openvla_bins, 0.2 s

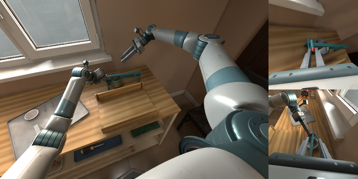R -80 -215 781, -75 55 37, -20 -72 67, 40. L -211 -78 839, 28 1 96, 85 -47 -24, 16. Base. Camera 676, 0 -68 -73

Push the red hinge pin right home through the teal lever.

128 128 128 128 128 128 79 129 128 128 128 128 128 60 128 128 128
